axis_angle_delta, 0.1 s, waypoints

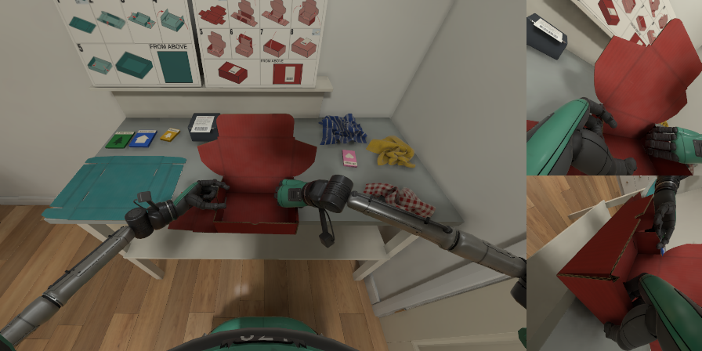R 469 -91 835, 56 -20 -81, 13 98 -15, 17, tips 13 33 124, 21 65 124, 4 65 125, -12 66 122, -27 68 110. L 456 119 872, -3 -98 -19, -100 4 -2, 34, tips 23 -12 125, 18 -79 125, 6 -43 67, -9 -40 60, -21 -40 54. Base. Head 0 45. Camera 108 0 1362, 66 0 -75, 0 -100 0

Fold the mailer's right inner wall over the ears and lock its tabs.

right position: 0.1 0.0 0.0; gripper: 0.3; thumb: 0.0 0.4 -0.1; index: 0.0 -0.1 0.0; middle: 0.0 0.0 0.0; ring: 0.0 0.0 0.0; little: 0.0 0.0 0.0
left position: -0.1 0.1 -0.3; rotation: 0.63 0.77 0.06 0.6; gripper: 3.3; thumb: -0.1 -0.2 0.0; index: -0.1 0.1 -0.1; middle: 0.0 0.0 0.0; ring: 0.0 0.0 0.0; little: 0.0 0.0 0.1
base: 0.0 0.0 0.0
